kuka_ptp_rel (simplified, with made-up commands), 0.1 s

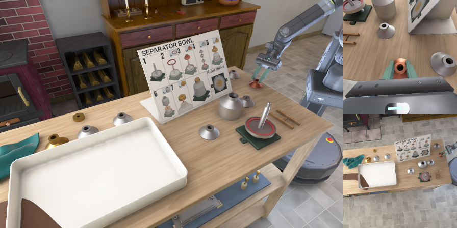R joints 57 32 93 53 27 105, 396 -437 41, 62 -29 -73, -42 -91 0, 31. Torso joints 374. Base. Camera 1406 -446 574, -69 -32 -64, -42 91 0

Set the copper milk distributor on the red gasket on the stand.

PTP_REL {A1 -0.85, A2 -0.69, A3 -0.72, A4 -2.16, A5 0.66, A6 2.69}
GRIP(25.1)
